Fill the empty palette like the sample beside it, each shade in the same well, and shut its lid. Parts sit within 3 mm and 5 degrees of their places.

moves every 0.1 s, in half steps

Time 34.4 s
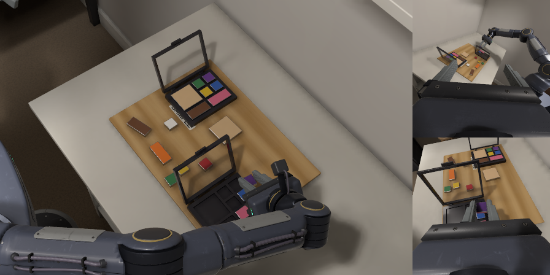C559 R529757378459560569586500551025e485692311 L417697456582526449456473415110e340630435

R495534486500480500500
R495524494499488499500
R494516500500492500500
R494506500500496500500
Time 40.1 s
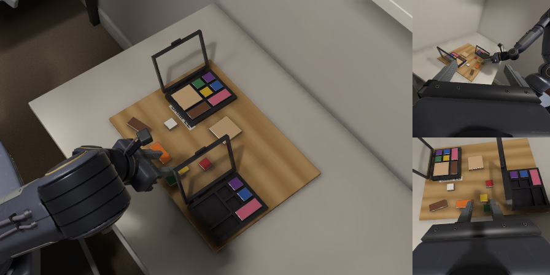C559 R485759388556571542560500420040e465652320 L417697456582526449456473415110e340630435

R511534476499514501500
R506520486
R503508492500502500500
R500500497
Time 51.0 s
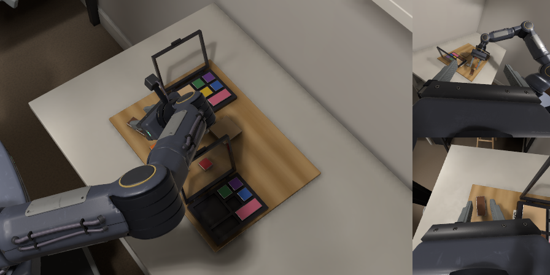C559 R467763422444572541559500580040e482682331 L417697456582526449456473415110e340630435

R499498499
hold
R499500499
R493512501
R489526502
R487532504500500503500
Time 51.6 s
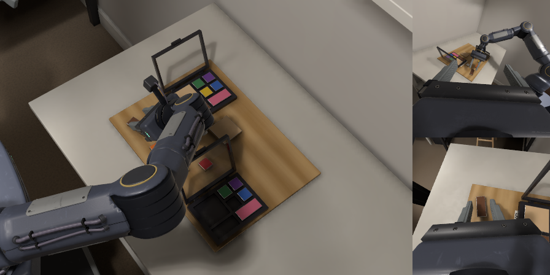C559 R466766422444572541559500580040e483683332 L417697456582526449456473415110e340630435

R489530502e507526507
R491524502500500500500e505522506
R494516500
hold
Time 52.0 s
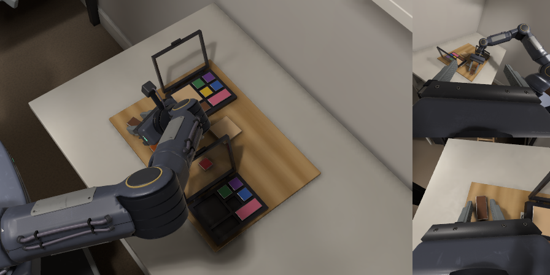C559 R464771423444572541559500581040e484688333 L417697456582526449456473415110e340630435

hold
R499500499
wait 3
R499498499500500500482
hold
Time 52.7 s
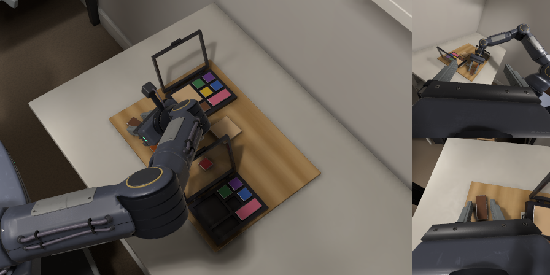C559 R464771423444572541559500580039e484688334 L417697456582526449456473415110e340630435

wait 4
R499498499500500500496
hold
hold
R503486497500510500500
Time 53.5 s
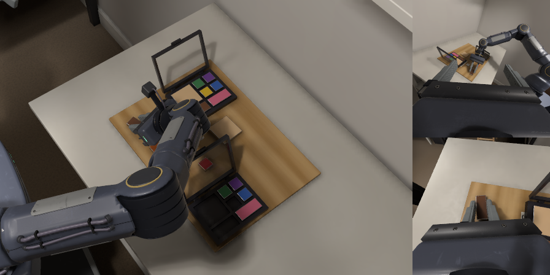C559 R464771423444572541560501580025e484688334 L417697456582526449456473415110e340630435

R507470493500520500500
R513454482501530499500
R520446471500534500500
R527440459500538500500
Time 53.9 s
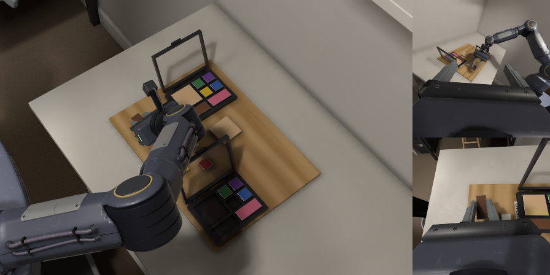C559 R468762419455572553576500565025e481678325 L417697456582526449456473415110e340630435

R533436453501538501500
R536436448501538501500
R539436442500538500500e456440426
R541438438500540500500e450442429
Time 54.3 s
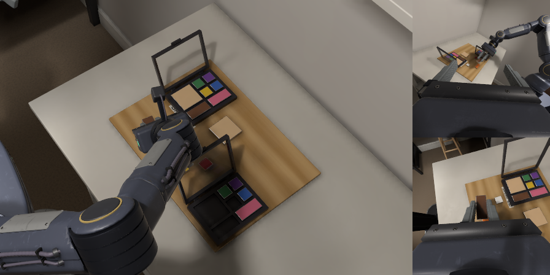C559 R476748407471572563591500541025e474664310 L417697456582526449456473415110e340630435

R542444437500538500500e446446436
R544448432500538500500e443448441
R544454432500538500500
R542464434500538500500
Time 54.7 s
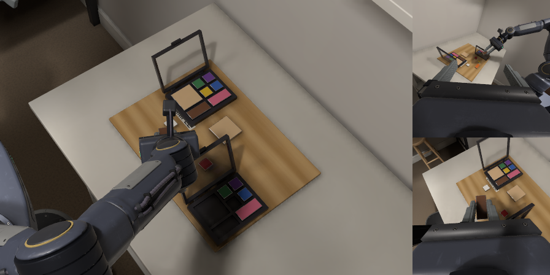C559 R484739395488572569599500517025e461653297 L417697456582526449455473415110e340630435

R542472434500538500500
R544482432500538500500
R541492432500540500500
R539504434500540500500
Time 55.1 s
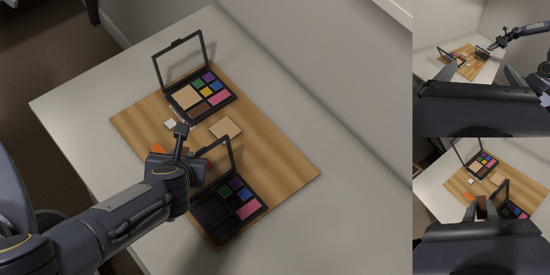C559 R495735380510572569599500485025e451647291 L417697456582526449456473415110e340630435

R539512436500538500500
R536524439500538500500
R533534439500538500500
R531544442499538499500
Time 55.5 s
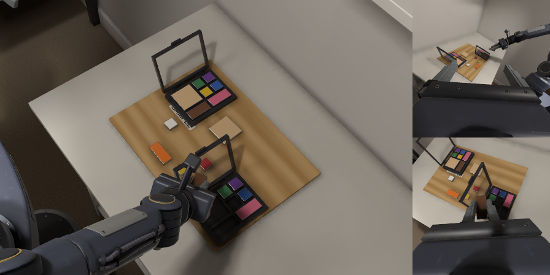C559 R503741367529572564591501458025e447646287 L417697456582526449456473415110e340630435

R528552444499538499500
R526558449500540500500
R524562453500540500500
R521560461500536500500
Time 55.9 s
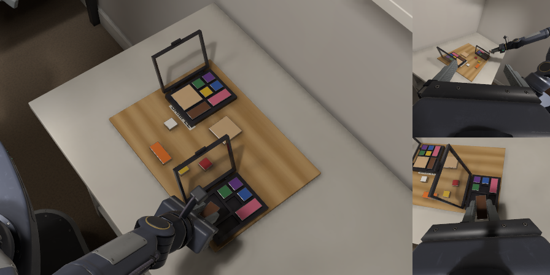C559 R508754356545572553575500434025e452654281 L417697456582526449456473415110e340630435

R518554470500532500500e534544487
R514542479499526499500e530534497
R509532489499520499500
R505518493500514500500
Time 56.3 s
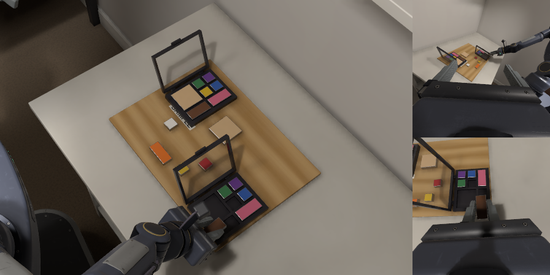C559 R511763353554572544563500422025e458662279 L417697456582526449456473415110e340630435

R503510497500510500500
R500504500
hold
hold
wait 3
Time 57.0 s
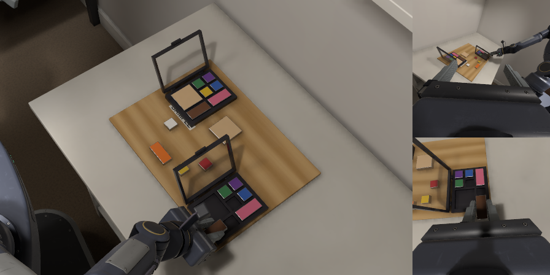C559 R512764353555572542560500420025e460663279 L417697456582526449456473415110e340630435

R507500505
R517502512
R523504519
R526506522
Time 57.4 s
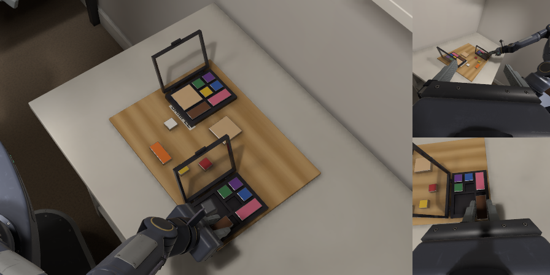C559 R515764355555572542561500420025e462664281 L417697456582526449456473415110e340630435

R522508518
R517510512500498500500
R508512506
R503514503
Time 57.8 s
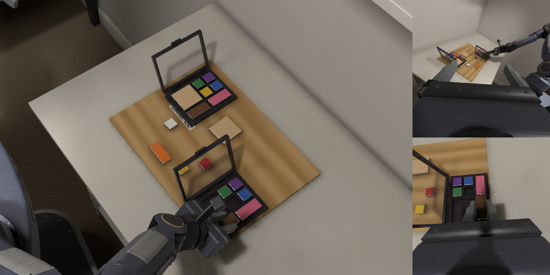C559 R519767358555572543561500421025e466667284 L417697456582526449456473415110e340630435

R500514500
R499512501
hold
R499500499
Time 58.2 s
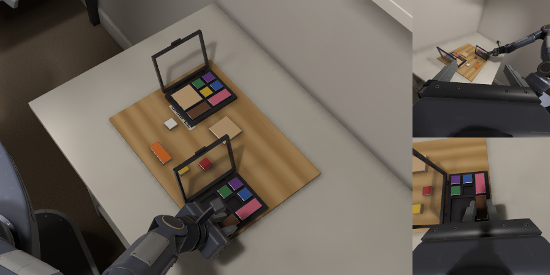C559 R519770358555572543561500421025e467670284 L417697456582526449456473415110e340630435

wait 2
R497498500500500500540
R497500500500500500540
R499500499500500500540
R499498499500500500540
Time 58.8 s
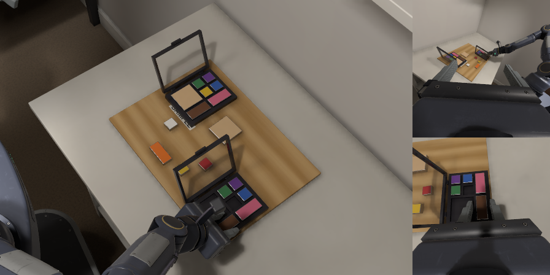C559 R519770358555572543561500421047e467670283 L417697456582526449456473415110e340630435

R499498499500500500527
hold
hold
hold
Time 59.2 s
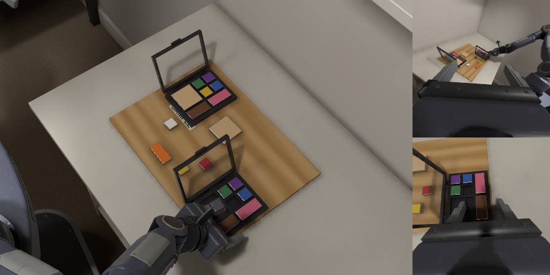C559 R519770358555572543561500421074e467670283 L417697456582526449456473415110e340630435

R500490500500506500500
R500474500497514503500
R501458504495522507500
R504446510494528508500
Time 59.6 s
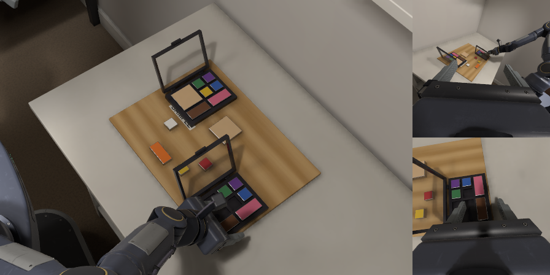C559 R519765358556574536554500416074e466663289 L417697456582526449456473415110e340630435

R506440516495534510500
R505438523494536511500
R504438531494538511500
R501442540497538511500
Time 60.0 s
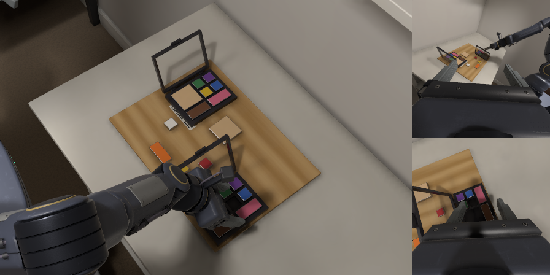C559 R521754362558579521534500406074e460648306 L417697456582526449456473415110e340630435

R495448545498536513500
R494452552498536513500
R492456559499536514500
R492460568499538514500
